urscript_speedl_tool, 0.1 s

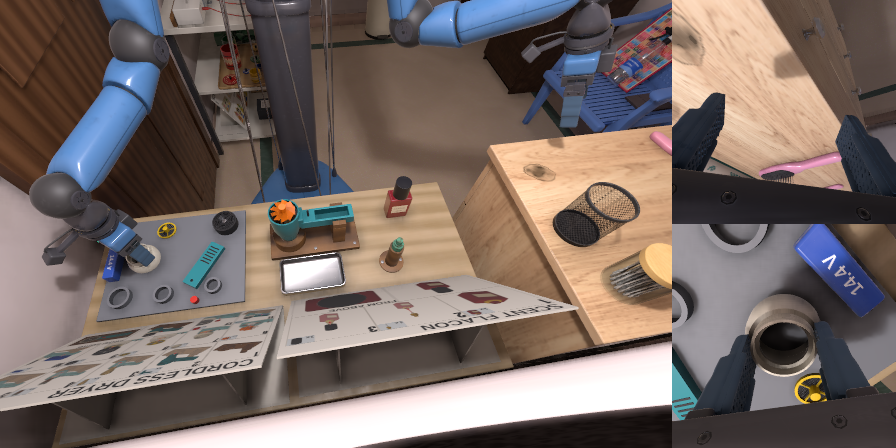R -450 628 293, 0 100 0, -88 0 47, 51. L 512 416 542, 37 90 -20, 53 -3 85, 94. Base. Camera 1461, 1 86 51, 100 -1 0

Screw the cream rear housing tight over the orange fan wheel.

speedl(in_tool([0.000, 0.000, -0.040, 0.00, 0.00, 0.00]), a=5) # right
rq_move(145) # right
speedl(in_tool([0.000, 0.000, 0.000, 0.00, 0.00, 0.00]), a=5) # left
rq_move(0) # left
set_base([0.000, 0.000, 0.00])
